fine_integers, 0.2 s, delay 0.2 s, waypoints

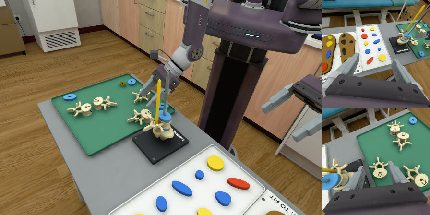R 418 -152 104, 58 -35 -74, -53 -85 0, 67. L 401 243 216, 60 -46 -65, -64 -77 -5, 94. Base. Camera 875 191 532, -66 -41 -63, -57 82 6
41771,-15198,10364,26540,-7557,10329,6664,40129,24277,21640,24924,-9255,11625,9400,0,0,0

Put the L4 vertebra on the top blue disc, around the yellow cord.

41709,-15921,7864,26628,-7517,10204,6664,40086,24356,21628,24925,-9259,11638,9400,-6,-8,-2
